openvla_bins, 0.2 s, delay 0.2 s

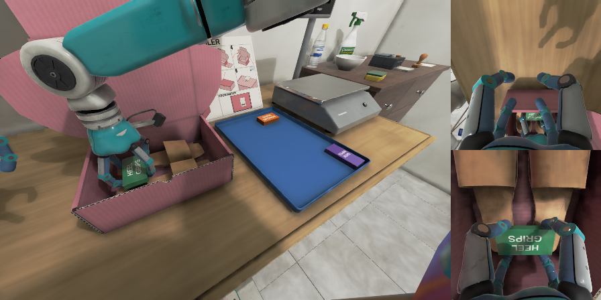R -214 43 353, 1 75 66, -30 63 -71, 67, tips 0 -40 123, 40 0 123, 0 40 123, -41 0 123. L -359 46 212, 0 75 66, -95 -20 24, 52, tips 0 33 123, 33 0 123, 0 -33 123, -33 0 123. Base. Head -29 41. Camera 320, 0 -75 -66

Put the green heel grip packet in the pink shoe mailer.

128 128 128 128 128 128 143 128 121 129 138 129 129 127 138 129 118 129 129 128 128 128 128 128 128 106 128 128 128 128 128 128 128 128 128 128 128 128 128 128 128 128 128
